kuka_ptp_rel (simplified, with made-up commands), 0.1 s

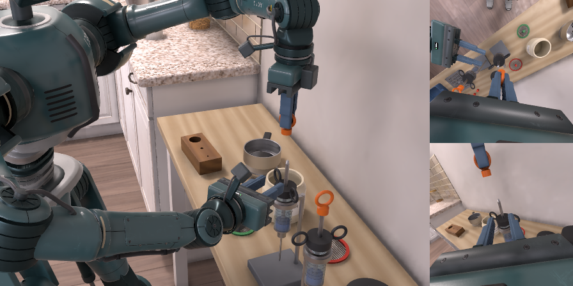R joints 90 41 -116 99 -130 -21 -148, 522 -7 280, 33 93 -15, 94 -34 0, 30. L joints 109 14 -94 66 -73 98 42, 535 63 387, -1 0 -100, 17 99 0, 6. Torso joints 456. Base. Camera 688 -806 847, -28 82 -51, 95 32 0

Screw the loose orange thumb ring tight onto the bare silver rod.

R: PTP_REL {A1 0.01, A2 0.04, A3 -0.05, A4 -0.02, A5 -0.03, A6 -0.09, A7 0.03}
L: PTP_REL {A1 -0.65, A2 -0.38, A3 -0.33, A4 -0.15, A5 -0.44, A6 -0.67, A7 0.01}
L: GRIP(0.0)
